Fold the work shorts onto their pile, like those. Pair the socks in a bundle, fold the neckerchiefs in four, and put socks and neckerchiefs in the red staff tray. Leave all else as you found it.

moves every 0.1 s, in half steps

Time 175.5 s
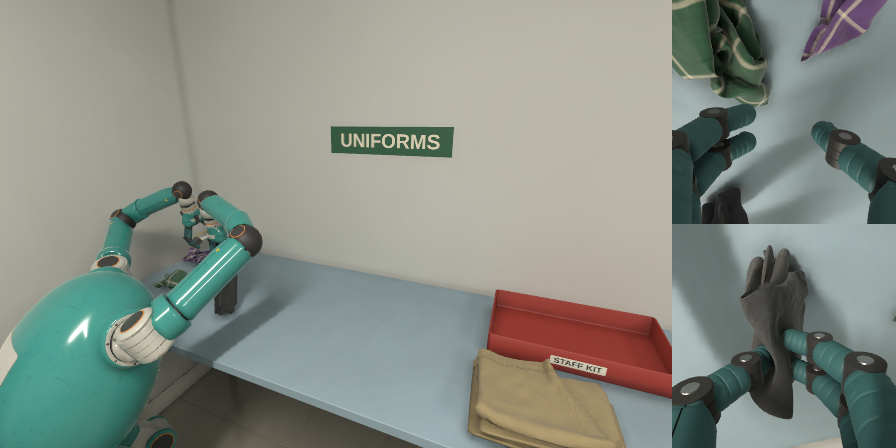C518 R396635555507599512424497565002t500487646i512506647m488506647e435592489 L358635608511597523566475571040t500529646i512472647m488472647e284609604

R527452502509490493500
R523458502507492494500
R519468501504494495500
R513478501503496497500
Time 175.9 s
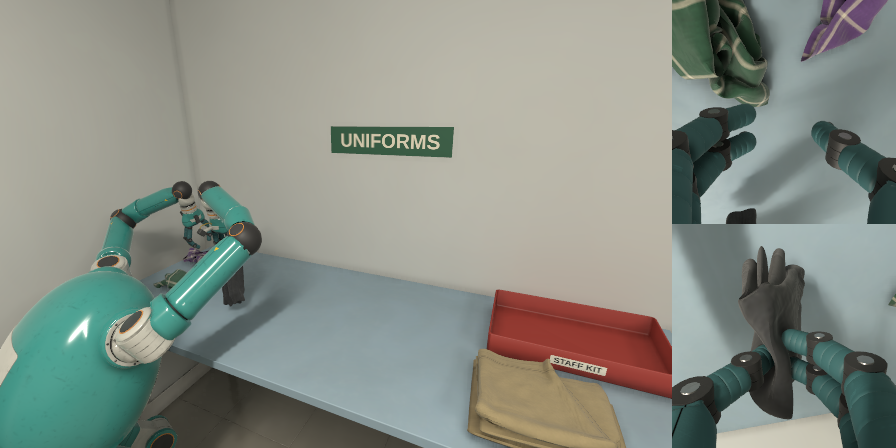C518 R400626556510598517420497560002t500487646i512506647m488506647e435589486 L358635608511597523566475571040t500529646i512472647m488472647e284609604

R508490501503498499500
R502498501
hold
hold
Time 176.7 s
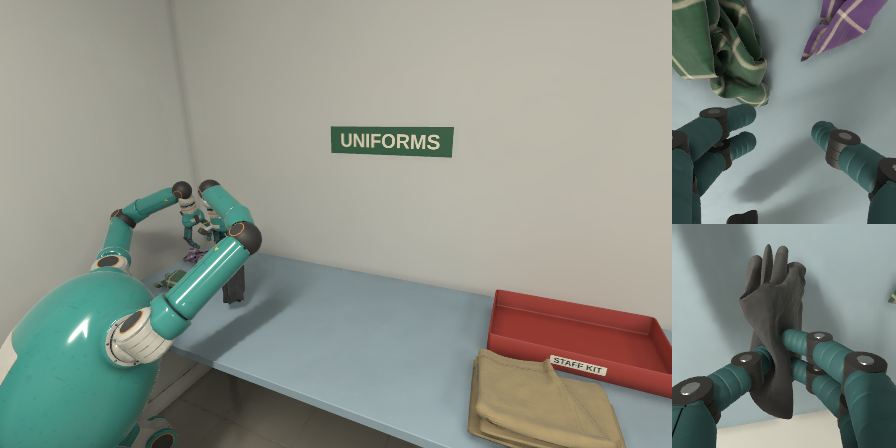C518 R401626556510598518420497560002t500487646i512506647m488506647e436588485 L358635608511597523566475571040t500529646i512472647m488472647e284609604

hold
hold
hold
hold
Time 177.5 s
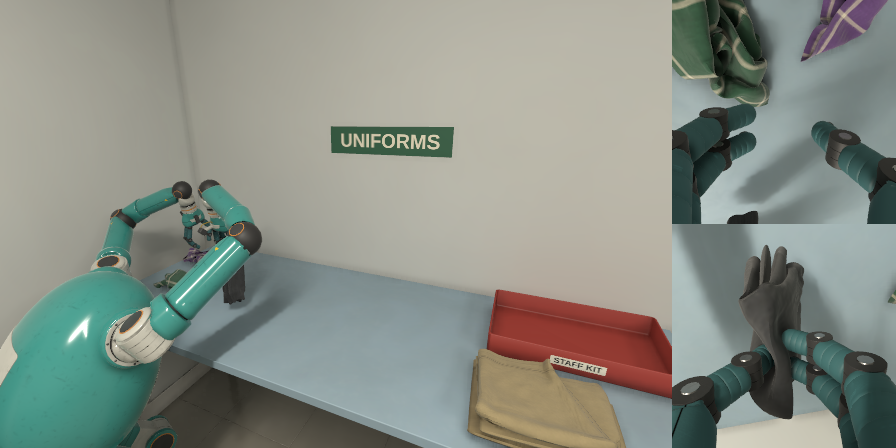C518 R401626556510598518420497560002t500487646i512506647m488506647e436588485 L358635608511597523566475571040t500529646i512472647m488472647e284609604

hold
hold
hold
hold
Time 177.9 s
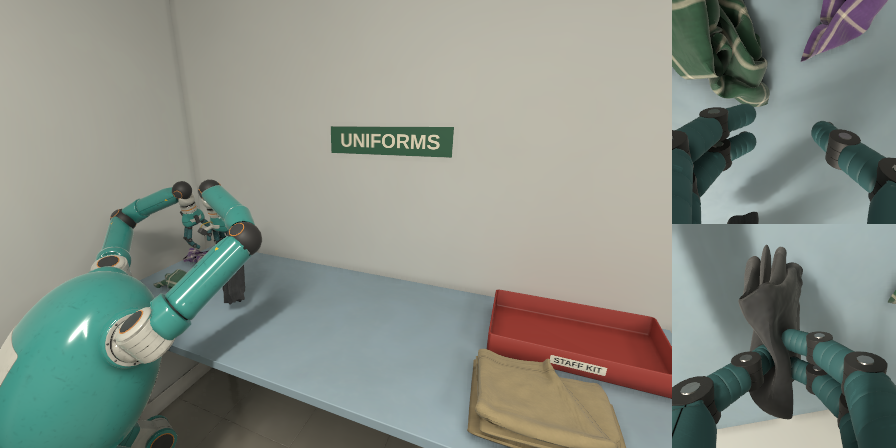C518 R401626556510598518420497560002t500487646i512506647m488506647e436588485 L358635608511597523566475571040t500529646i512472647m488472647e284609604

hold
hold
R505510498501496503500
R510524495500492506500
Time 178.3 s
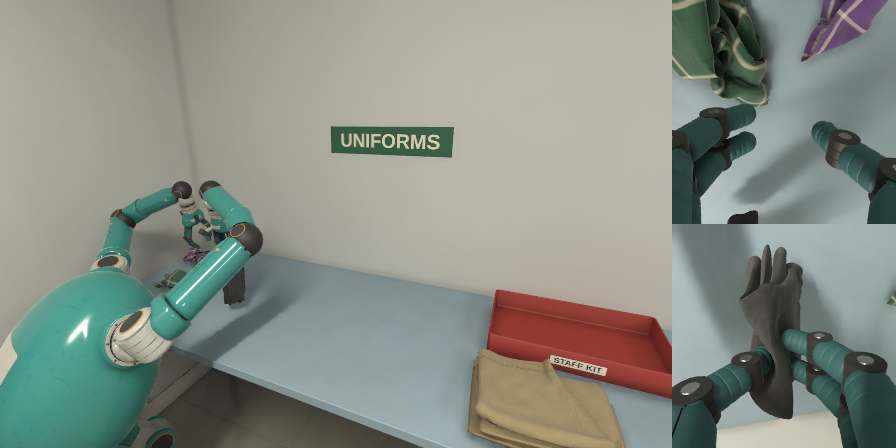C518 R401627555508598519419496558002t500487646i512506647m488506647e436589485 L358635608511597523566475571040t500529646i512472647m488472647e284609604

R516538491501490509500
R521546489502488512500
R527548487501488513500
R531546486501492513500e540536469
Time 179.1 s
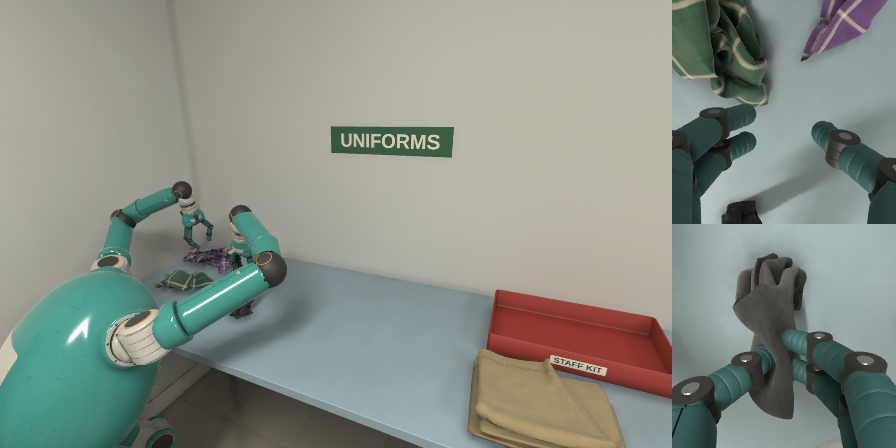C518 R413646549486597521415478547002t500487646i512506647m488506647e453606473 L358635608511597523566475571040t500529646i512472647m488472647e284609604

R540538481501494513500
R540538481500494515500
R540538481502494516500
R540538479503494514500e521532459
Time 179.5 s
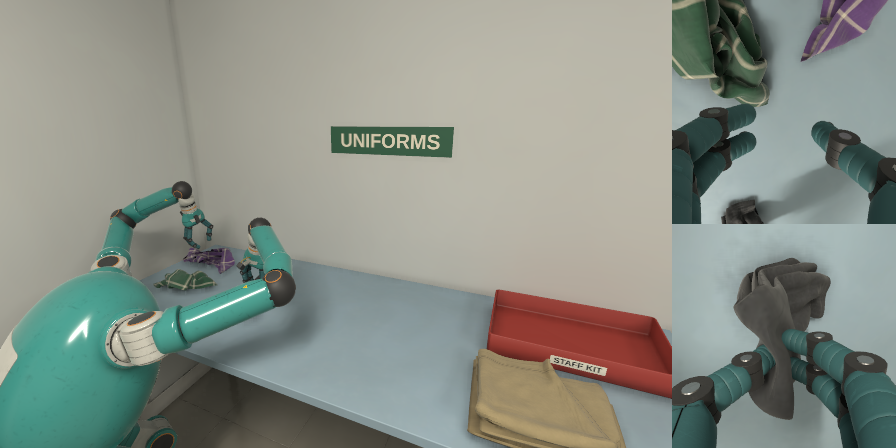C518 R422654545474594521416467543002t500487646i512506647m488506647e459615464 L358635608511597523566475571040t500529646i512472647m488472647e284609604

R540536479501494513500
R540536479501496513500
R540538481503498514500
R540538481504498512500
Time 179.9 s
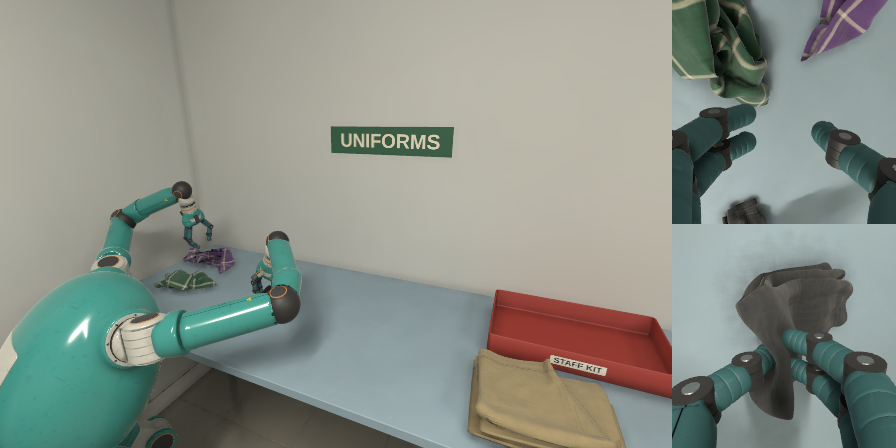C518 R430662541464591522419458540001t500488646i512506647m488506647e463622456 L358635608511597523566475571040t500529646i512472647m488472647e284609604

R540538479504498512500
R540536479503500514500
R540536479503500514500
R540536479504500512500i500487494
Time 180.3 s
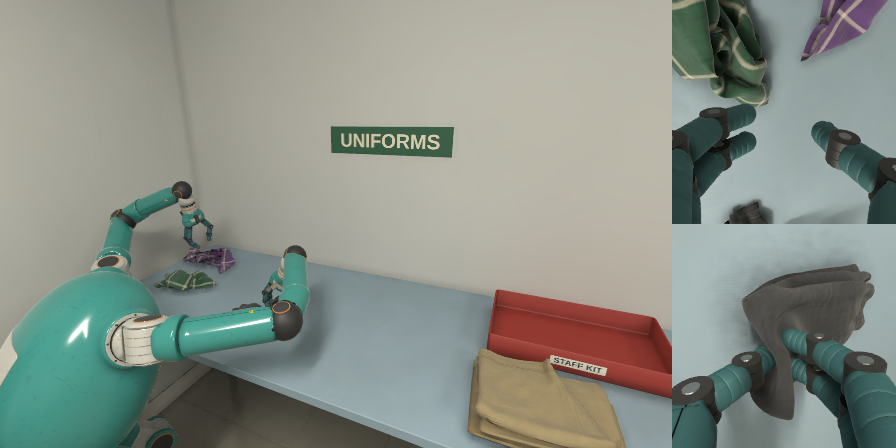C518 R438669537456587524423450539001t500488646i512506647m488506647e464629449 L358635608511597523566475571040t500529646i512472647m488472647e284609604

R535534482504498512500e503518475
R532528485503498510500
R524520488502500507500
R516514491500500504500
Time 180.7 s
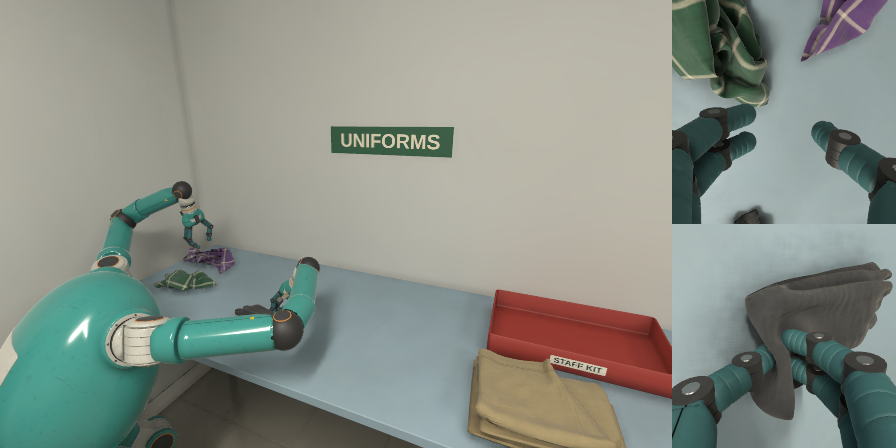C518 R445676533449582526427443537001t500488646i512506647m488506647e465633444 L358635608511597523566475571040t500529646i512472647m488472647e284609604

R509506495501500503500
R503502499
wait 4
Rt500513494i500491495m500491495
Rt500497498i500507499m500507499
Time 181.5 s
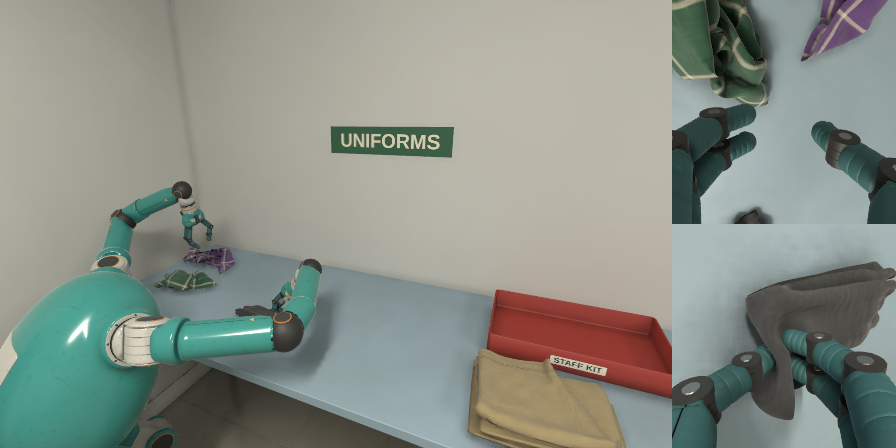C518 R446676533449582526427443537002t500488646i512506647m488506647e465633444 L358635608511597523566475571040t500529646i512472647m488472647e284609604

Rt500480500i500524500m500524500
Rt500473500i500526500m500526500
Rt500475500i500528500m500527500
Rt500487499i500516499m500516499
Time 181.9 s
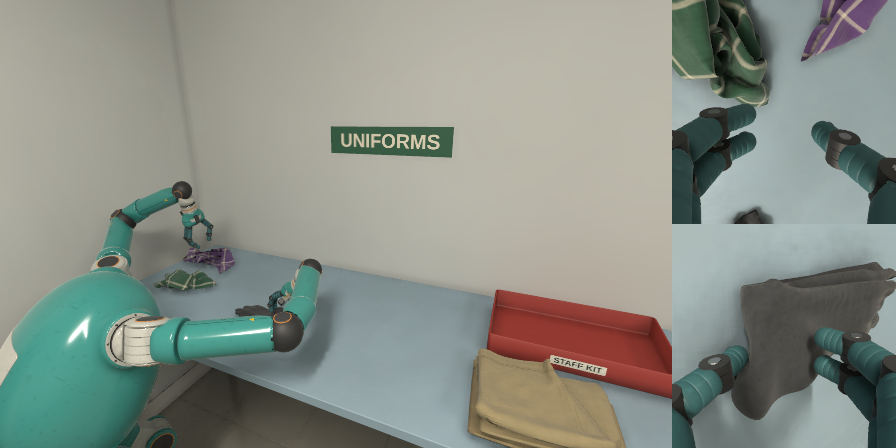C518 R445676533449582526427443537054t500462645i512533647m488533647e465633444 L358635608511597523566475571040t500529646i512472647m488472647e284609604

Rt500496500i500508500
Rm500503500
hold
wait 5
R505500498
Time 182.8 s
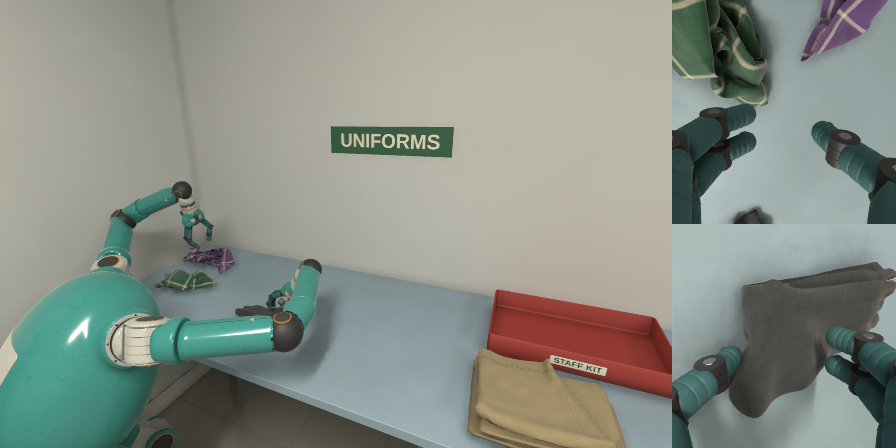C518 R446676533449582526427443537060t500461646i512538647m488538647e465633444 L358635608511597523566475571040t500529646i512472647m488472647e284609604

R514498492499500497500
R524496488496500494500
R533490483495500491500
R530484484492500486500
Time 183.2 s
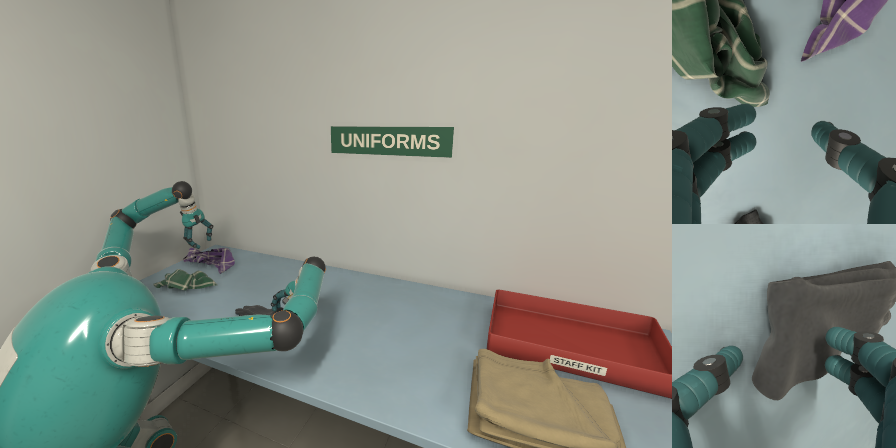C518 R451675530453585524424447539060t500461646i512538647m488538647e465632443 L358635608511597523566475571040t500529646i512472647m488472647e284609604

R519474490490500481500
R506462496487500478500
R497456501488500476500
R494454504489500479500
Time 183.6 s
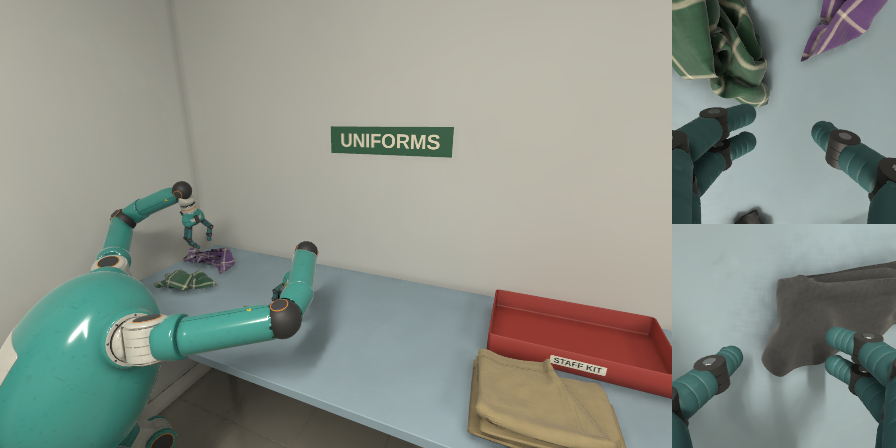C518 R453668529466592517418462542060t500461646i512538647m488538647e464626446 L358635608511597523566475571040t500529646i512472647m488472647e284609604

R494458504490500481500
R495466502492500486500
R495476502495500491500e494476509
R497486501
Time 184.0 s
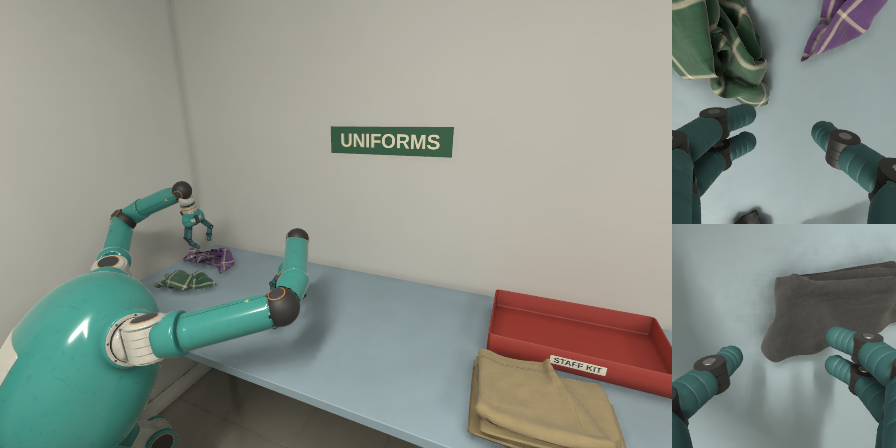C518 R452661530476596512414473544060t500461646i512538647m488538647e463620449 L358635608511597523566475571040t500529646i512472647m488472647e284609604

hold
R500500500500500500500
hold
hold
R489500506499500497500t500492500i500508500m500508500
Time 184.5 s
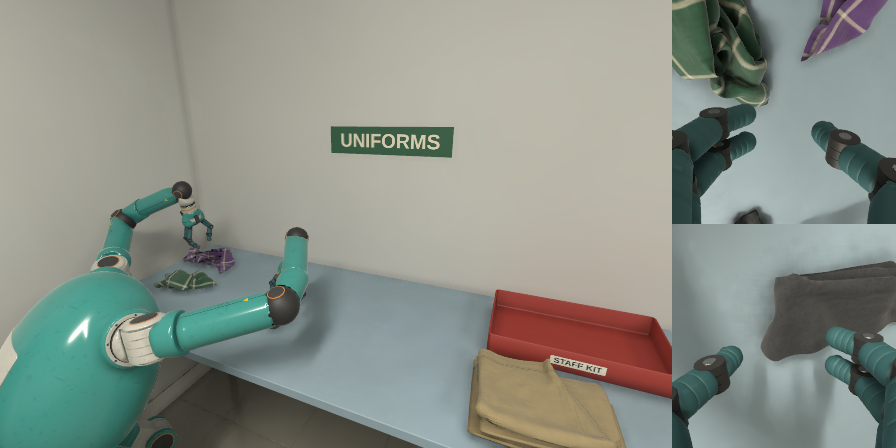C518 R452660530477597511414474544060t500461646i512538647m488538647e463619450 L358635608511597523566475571040t500529646i512472647m488472647e284609604

R479500511498500495500t500490500i500510500m500510500
R466500517497500492500
R457502522497500492500
R449504525495500490500
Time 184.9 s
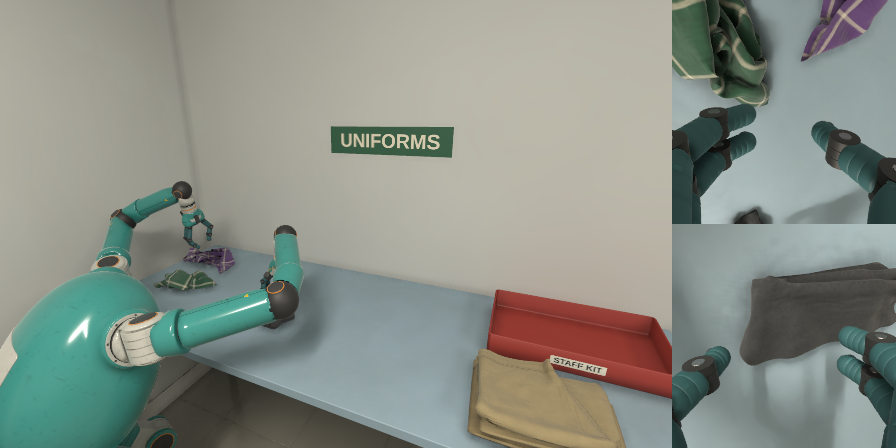C518 R444660534482598509413480544079t500451646i512547647m488548647e462618454 L358635608511597523566475571040t500529646i512472647m488472647e284609604

R452506524494500487500
R452508524492500486500
R453512522492502486500
R458522520492500486500e484492545
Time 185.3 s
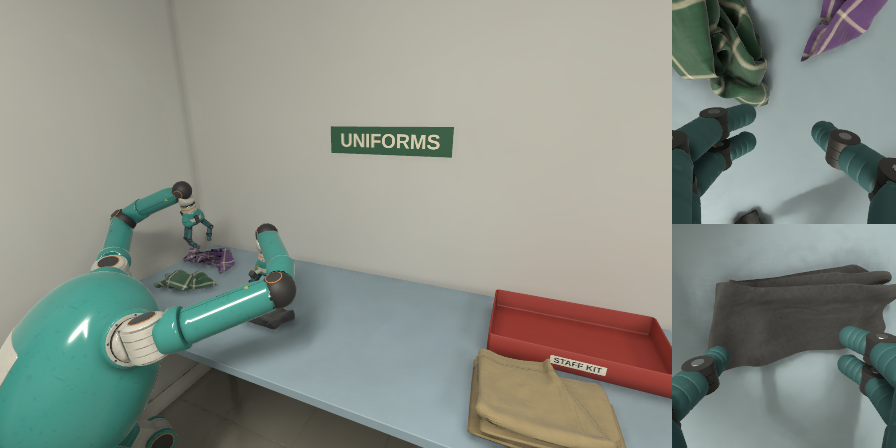C518 R434663538493600504411492546080t500451646i512548647m488548647e459616464 L358635608511597523566475571040t500529646i512472647m488472647e284609604

R465530518494500487500e485492537
R475540514497500490500
R484548509498500495500
R491546505
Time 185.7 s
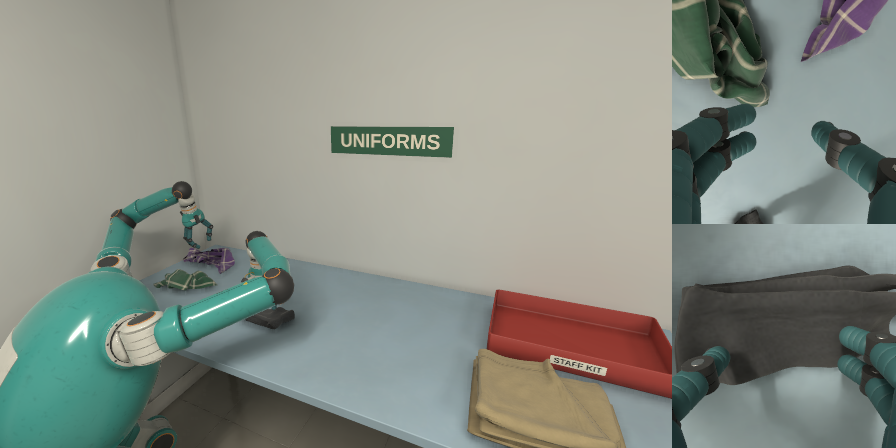C518 R429672541499600500411499546080t500451646i512548647m488548647e457617471 L358635608511597523566475571040t500529646i512472647m488472647e284610604

R495540502499500497500
R497530501
R499522502
R500512500
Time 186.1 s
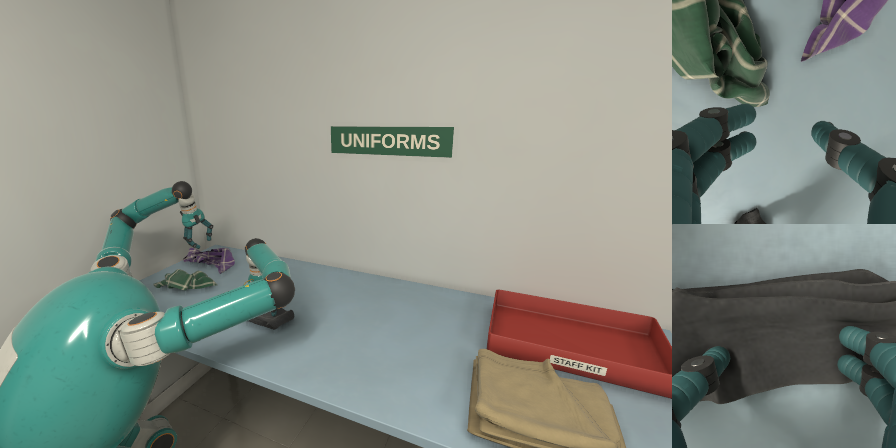C518 R429678541500600500411500546080t500451646i512548647m488548647e457620472 L358635608511597523566475571040t500529646i512472647m488472647e284610604

hold
hold
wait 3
R500502500
R500504500
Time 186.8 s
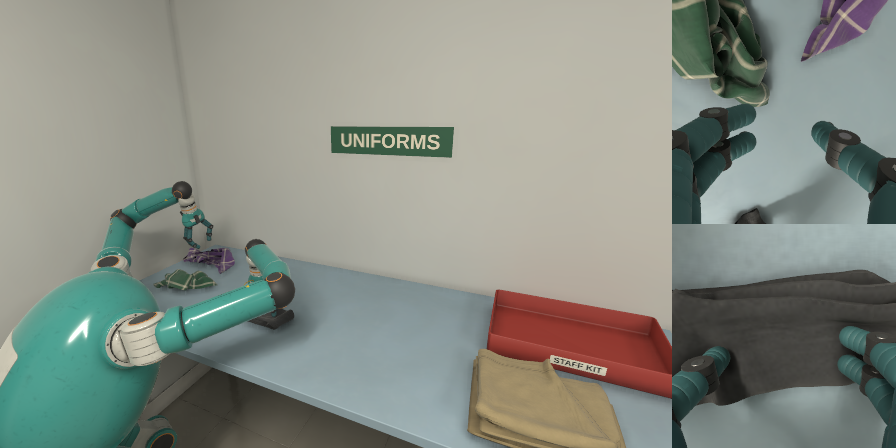C518 R428678541500600500411500546080t500451646i512548647m488548647e458621472 L358635608511597523566475571040t500529646i512472647m488472647e284610604

R500506500
R500508500
R500508500
R500506500
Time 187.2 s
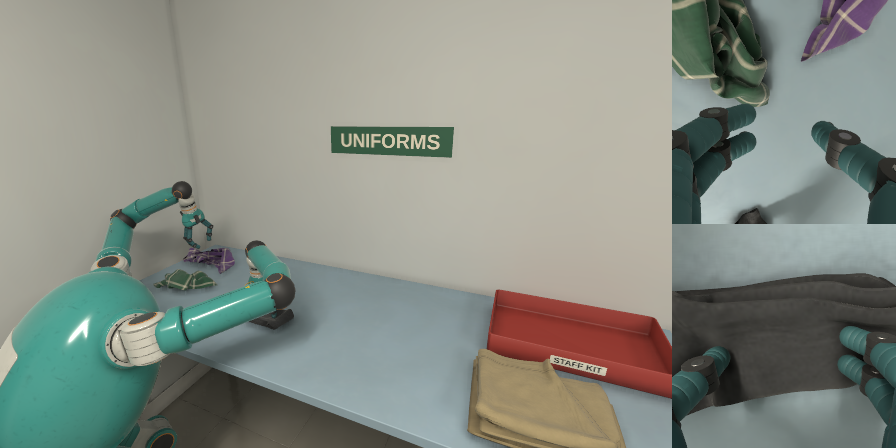C518 R428679541500600500411500546080t500451646i512548647m488548647e458621472 L358635608511597523566475571040t500529646i512472647m488472647e284610604

hold
R502506501
hold
R500506500
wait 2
Rt500505500i500496500m500496500
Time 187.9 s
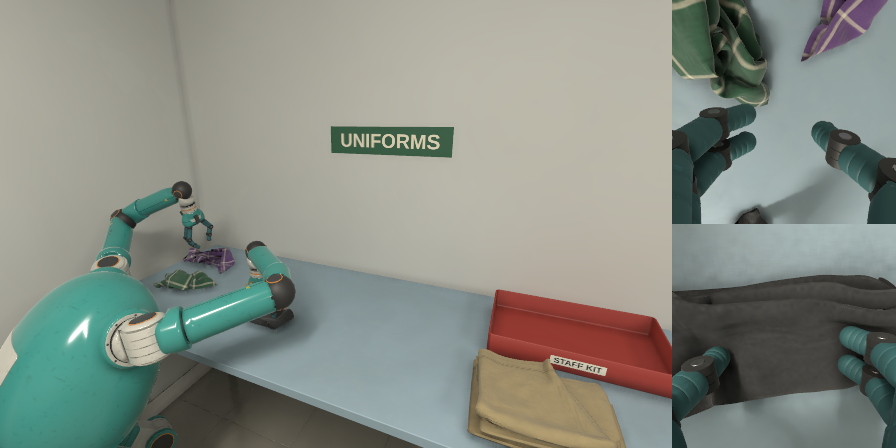C518 R428679541500600501411500545080t500451646i512548647m488548647e458622472 L358635608511597523566475571040t500529646i512472647m488472647e284610604

Rt500506500i500495500
R502506501i500495500m500495500
R502508501i500495500m500495500
Rt500503500i500495500m500495500
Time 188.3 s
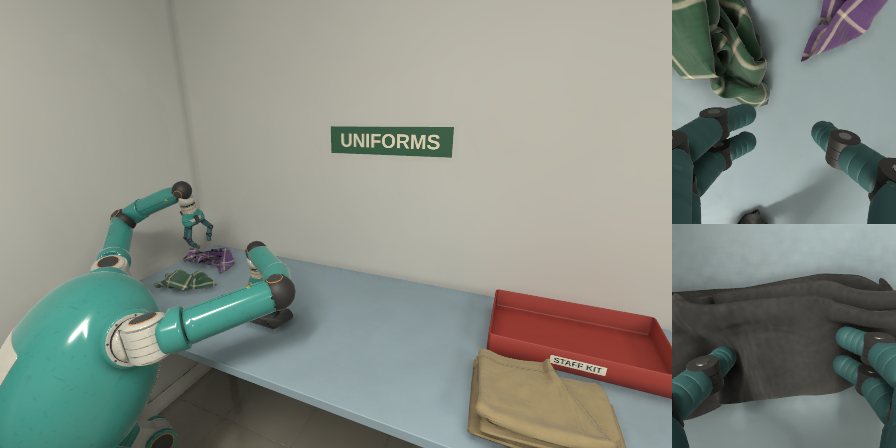C518 R428680541500600501411499545071t500456646i512545646m488544647e458622472 L358635608511597523566475571040t500529646i512472647m488472647e284610604

Rt500504500i500494500m500495500
Rt500504500m500495500
R501508498t500505500i500495501m500495500
Rt500505500i500495501m500495500
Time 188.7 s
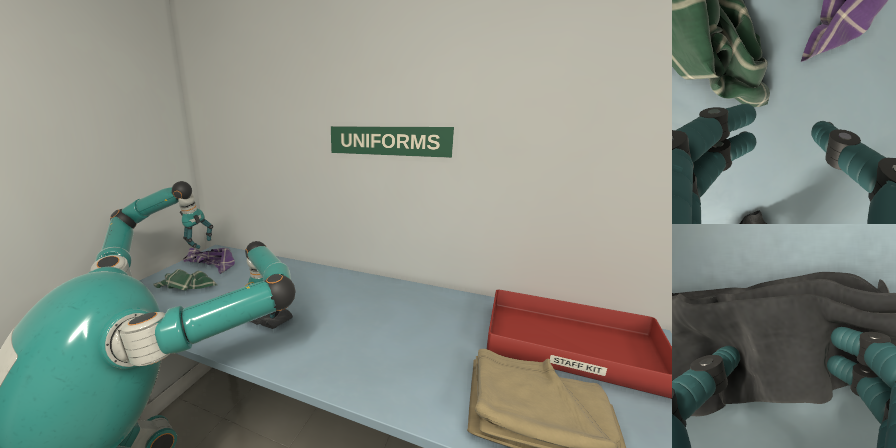C518 R428680541500600501411499546064t500459646i512541646m488540647e458622472 L358635608511597523566475571040t500529646i512472647m488472647e284610604

Rt500505500i500495501m500495500
Rt500505500i500495500m500495500
Rt500505500i500495500m500495500
Rt500505500i500495500m500495500
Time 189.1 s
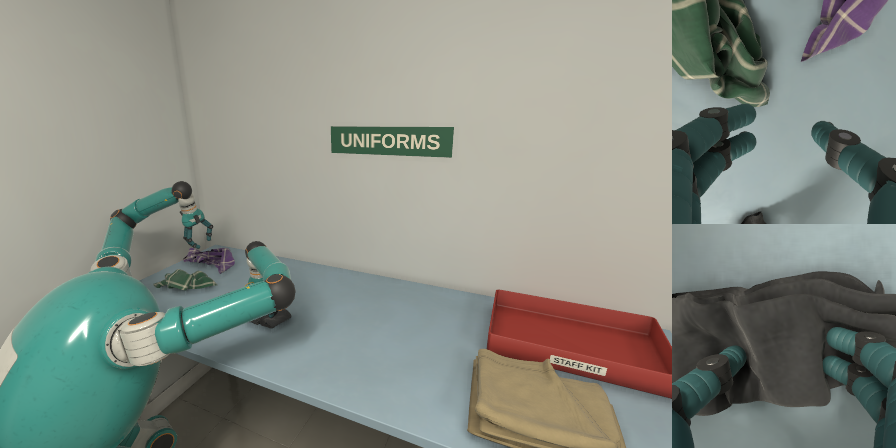C518 R428680541500600501411499546056t500464646i512538646m488536647e458622472 L358635608511597523566475571040t500529646i512472647m488472647e284610604

Rt500505500i500495501m500495500
Rt500505500m500495500
Rt500505500i500495500m500495500
Rt500505500i500495500m500495500
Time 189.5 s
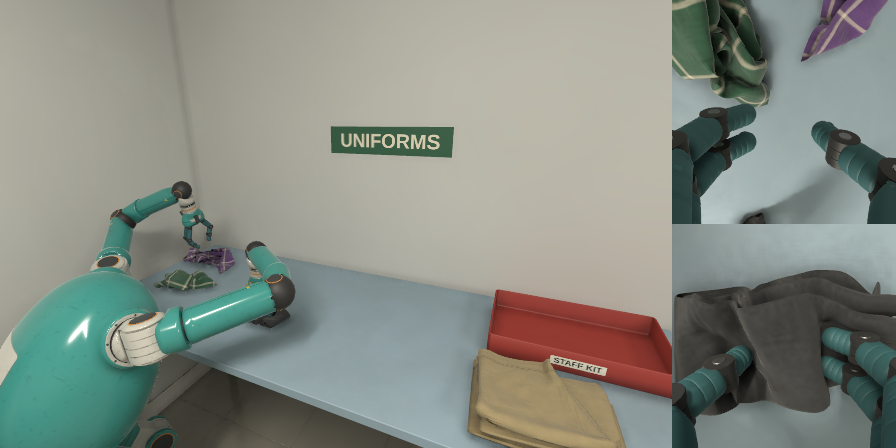C518 R428680541500600501411499546047t500469646i512535646m488531647e458622472 L358635608511597523566475571040t500529646i512472647m488472647e284610604

Rt500505500i500495500m500495500
Rt500505500i500495501m500495500
Rt500505500m500494500
Rt500506500i500495500
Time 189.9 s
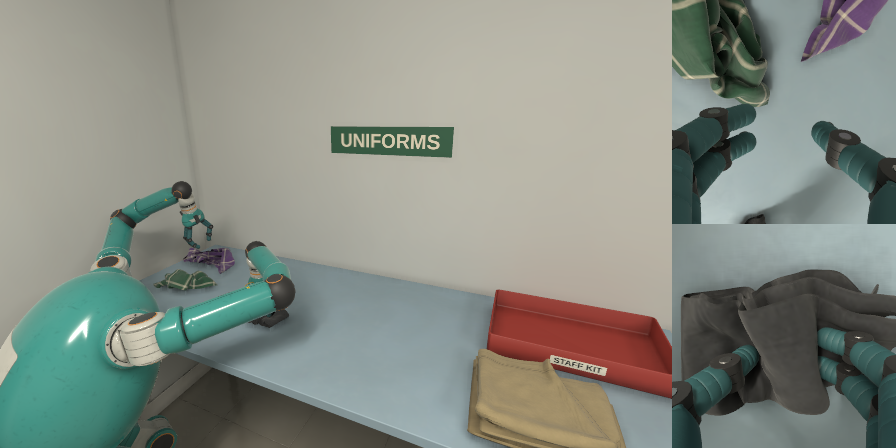C518 R428680541500600501411499546038t500473646i512531647m488527647e458622472 L358635608511597523566475571040t500529646i512472647m488472647e284610604

Rt500506500i500495500m500494500
R503508499t500506500i500495500m500494500
Rt500506500m500494500
Rt500506500i500495501m500494500
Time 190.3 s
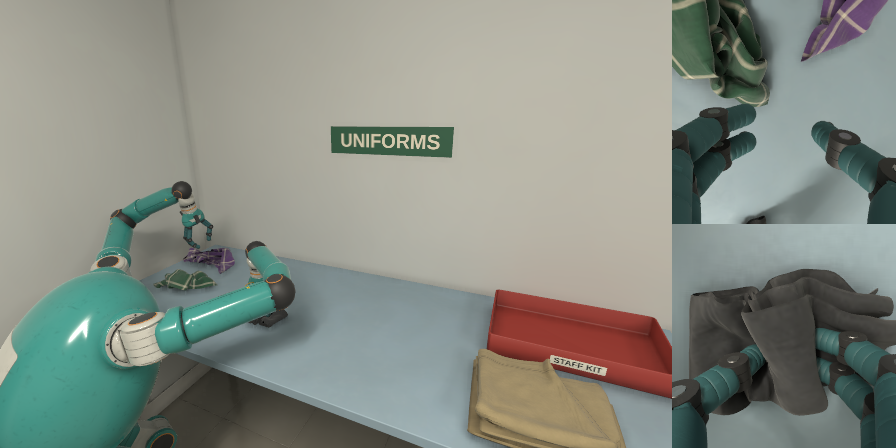C518 R428680541500600501411499546028t500479646i512526646m488522647e458622472 L358635608511597523566475571040t500529646i512472647m488472647e284610604

Rt500506499i500496500m500494499
Rt500506499i500495500m500494499
Rt500506499i500495500m500494499
R501506498m500494500
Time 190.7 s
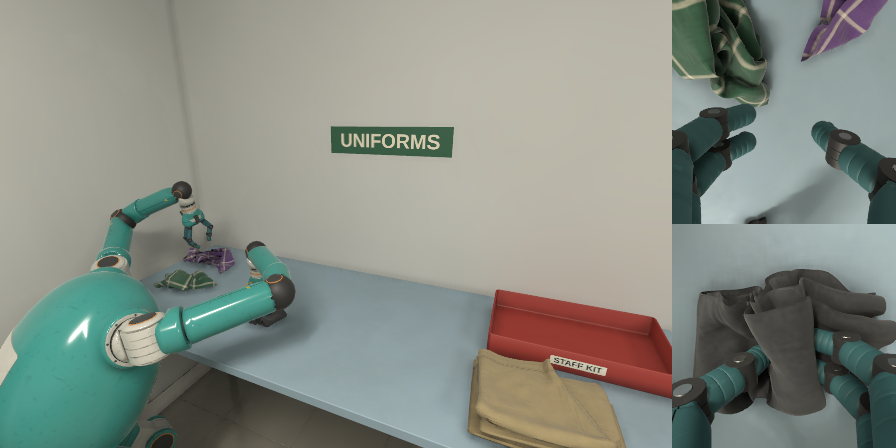C518 R428680541500600501411500546019t500484646i512522646m488518647e458622472 L358635608511597523566475571040t500529646i512472647m488472647e284610604

Rt500505500i500496501
R503508499t500501500i500496501m500494500
Ri500495500m500493499
Rt500500499i500494500m500492499
Ri500494500m500492499
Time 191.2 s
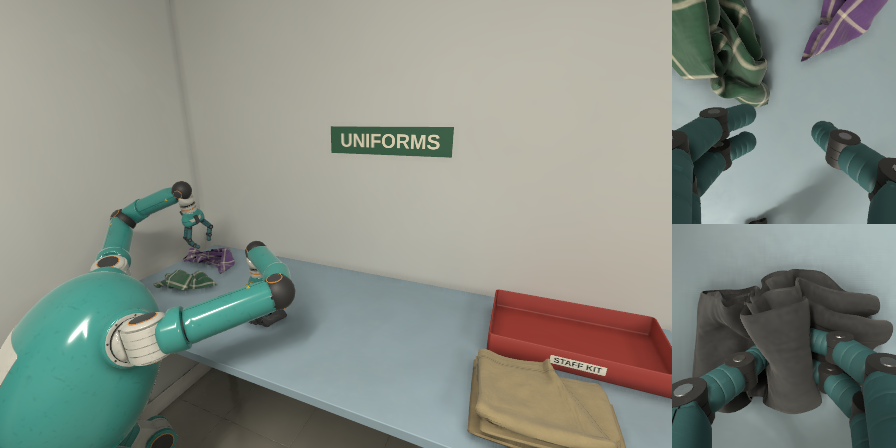C518 R428680542500600501411500546018t500482646i512519647m488515648e458622472 L357635608511597523566475571040t500529646i512472647m488472647e284610604

Ri500494500m500495499
Ri500494500m500498499
Ri500494499
R503508499i500498499m500496499
Rt500509497i500494498m500491497
Rt500516494i500489496m500486495
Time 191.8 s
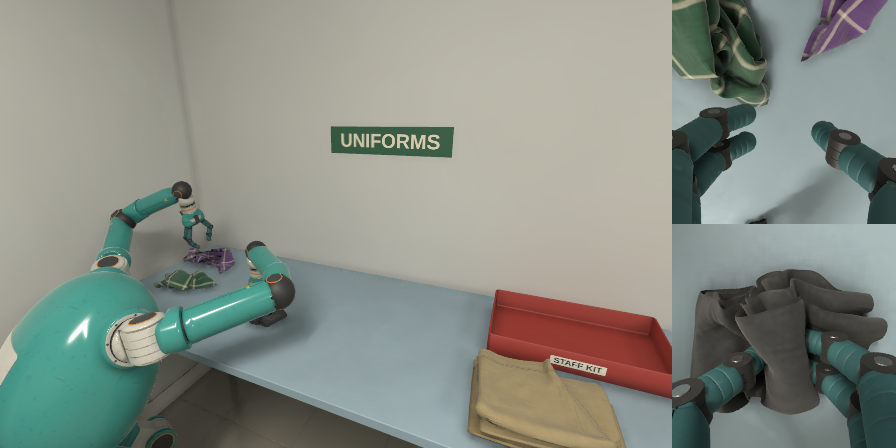C518 R428680542500600501411500546015t500482646i512515647m488512647e458622472 L358635608511597523566475571040t500529646i512472647m488472647e284610604

Rt500520491i500486494m500484493
Ri500487495
Rt500518492
R501506498
R501508498
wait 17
R501508498
hold
hold
hold
hold
hold
hold
hold
hold
hold
hold
hold
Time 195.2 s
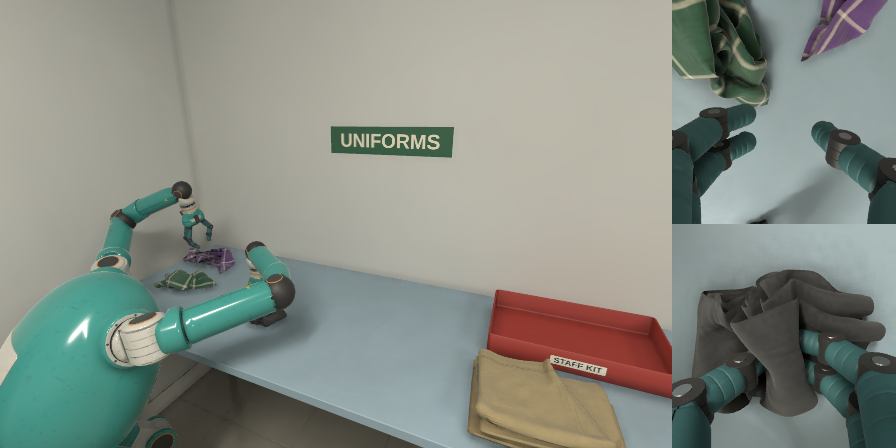C518 R428680541500600501411500546011t500483645i512513646m488511647e458622472 L358635608511597523566475571040t500529646i512472647m488472647e284610604

hold
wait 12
R501492498
R501472496
R503448497
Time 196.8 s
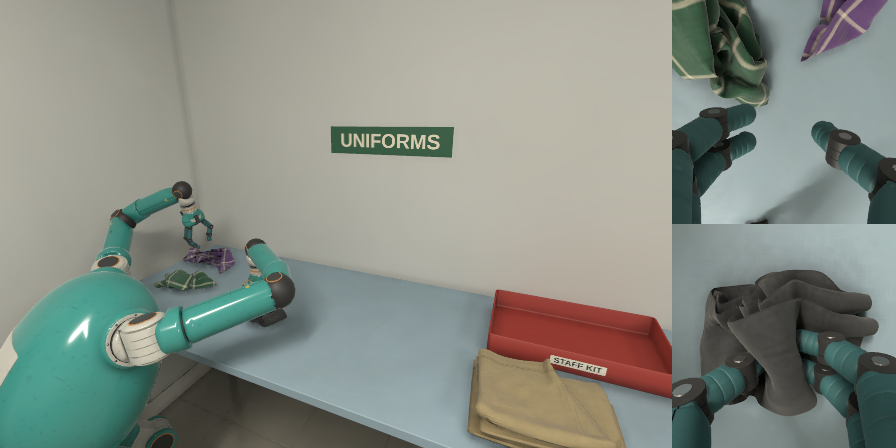C518 R428677541500600500411500546011t500483645i512512646m488511647e458621472 L358635608511597523566475571040t500529646i512472647m488472647e284610604

R503430497
R503424497500502500500
R506426496500506500500e491458494
R510438495504516501500
